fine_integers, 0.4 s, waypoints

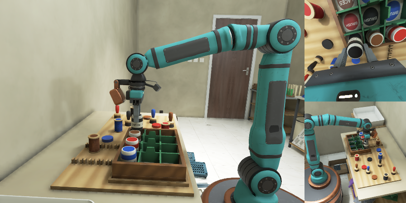R 612 -55 135, 0 0 -100, 12 99 0, 49. Camera 619 707 366, -9 -97 -21, -100 9 3
61154,-5475,13503,-1932,-31344,-18,4914

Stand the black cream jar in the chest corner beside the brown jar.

61149,-5461,11758,-1931,-31341,-35,4300
